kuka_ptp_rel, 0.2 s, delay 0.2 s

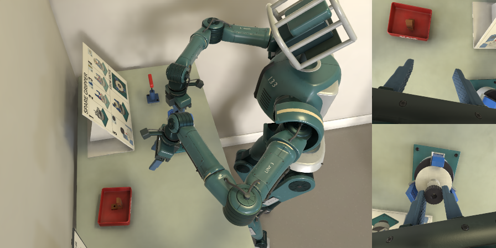R joints 94 2 -88 80 -87 94 -145, 441 67 1028, 0 -1 -100, -68 73 -1, 29. L joints 102 67 -95 119 -106 80 62, 479 300 1055, 44 7 -89, 15 -99 0, 70. Torso joints 420. Base. Camera 249 908 2006, 12 -63 -77, -98 -18 -1

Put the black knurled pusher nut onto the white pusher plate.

R: PTP_REL {A1 -0.06, A2 -0.02, A3 0.01, A4 0.01, A5 -0.08, A6 -0.02, A7 -1.55}
R: GRIP(17.1)
